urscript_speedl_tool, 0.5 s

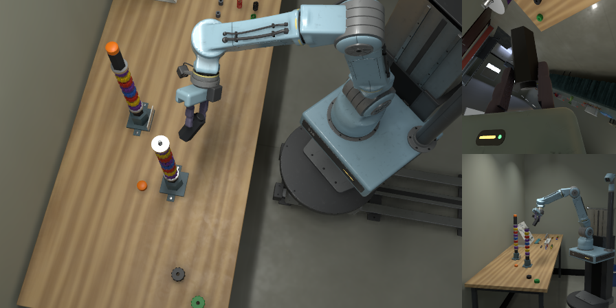R -64 1086 491, -13 76 -63, 62 56 55, 36. Base. Camera 2211, 1 94 34, 100 -1 0

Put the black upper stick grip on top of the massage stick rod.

speedl(in_tool([0.038, -0.114, -0.009, -0.10, 0.17, 1.11]), a=5)
rq_move(176)
set_base([0.000, 0.000, 0.000])
